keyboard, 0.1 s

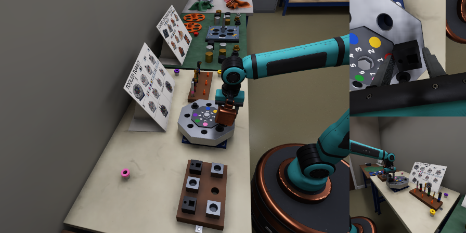R 182 659 680, 0 100 1, 98 0 -22, 55. Camera 1573, -5 69 72, 100 7 0

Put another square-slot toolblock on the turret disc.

> a3 r8 s6
